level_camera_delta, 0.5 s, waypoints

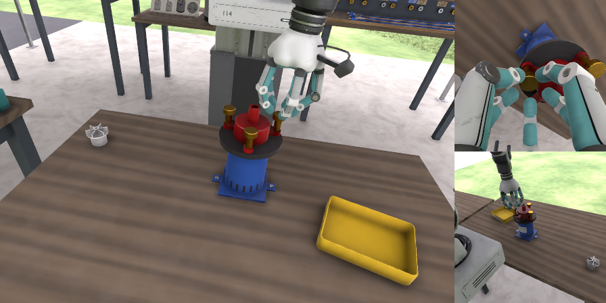R 129 266 511, -9 100 -2, -95 -8 30, 32, tips 0 -24 146, 23 -8 147, 14 19 146, -14 19 147, -22 -7 146. Base. Camera 475, 4 60 80, 100 -7 0

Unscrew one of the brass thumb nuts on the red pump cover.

R500509501492594499499t500500500i499500499m500500500r500500500l500500500 B500500500
